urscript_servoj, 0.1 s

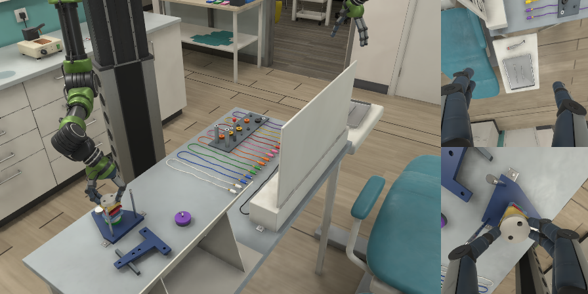R joints 23 5 89 39 -86 100, 503 -325 108, 0 -1 -100, -56 -83 1, 42, tips 0 -30 145, 12 29 147, -12 29 146. L joints 50 81 3 -29 -112 -48, 472 758 394, -1 0 -100, -99 -10 1, 126, tips 0 75 145, 12 -74 147, -12 -74 147. Torso joints 826. Base. Camera 1492 -518 909, -71 44 -55, 55 83 -3
servoj([0.4028, 0.0856, 1.5499, 0.6809, -1.4954, 1.7519]) # right
rq_move(170) # right
set_thumb([0.000, -0.030, 0.145]) # right
set_index([0.012, 0.029, 0.147]) # right
set_middle([-0.012, 0.029, 0.146]) # right
servoj([0.8683, 1.4087, 0.0514, -0.5028, -1.9608, -0.8396]) # left
rq_move(0) # left
set_thumb([0.000, 0.075, 0.145]) # left
set_index([0.012, -0.074, 0.147]) # left
set_middle([-0.012, -0.074, 0.147]) # left
set_torso([0.826])
set_base([0.000, 0.000, 0.0000])

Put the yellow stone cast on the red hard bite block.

servoj([0.4029, 0.0865, 1.5439, 0.6811, -1.4906, 1.7487]) # right
rq_move(199) # right
set_thumb([0.000, -0.015, 0.141]) # right
set_index([0.012, 0.015, 0.143]) # right
set_middle([-0.012, 0.016, 0.143]) # right
set_base([0.000, 0.000, 0.0001])
